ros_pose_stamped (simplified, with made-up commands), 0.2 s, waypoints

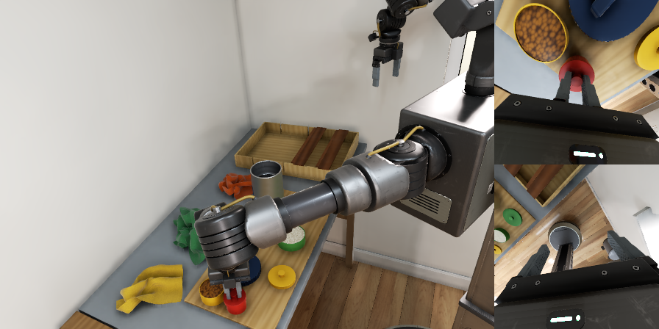R 485 -309 426, 0 0 -100, 0 -100 0, 110. L 369 540 69, 0 0 -100, -56 -83 0, 20. Base. Camera -265 858 961, 70 -47 -54, -62 -78 -12
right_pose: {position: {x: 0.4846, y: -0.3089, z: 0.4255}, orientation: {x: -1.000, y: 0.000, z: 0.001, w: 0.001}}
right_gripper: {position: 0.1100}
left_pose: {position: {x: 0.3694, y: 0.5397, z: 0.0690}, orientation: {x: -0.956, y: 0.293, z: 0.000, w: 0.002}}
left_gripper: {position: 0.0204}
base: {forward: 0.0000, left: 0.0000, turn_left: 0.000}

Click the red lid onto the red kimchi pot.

right_pose: {position: {x: 0.4844, y: -0.3091, z: 0.4249}, orientation: {x: -1.000, y: 0.000, z: 0.000, w: 0.001}}
left_pose: {position: {x: 0.3688, y: 0.5394, z: 0.0653}, orientation: {x: -0.956, y: 0.293, z: 0.000, w: 0.002}}
left_gripper: {position: 0.0000}
base: {forward: 0.0004, left: 0.0000, turn_left: -0.001}
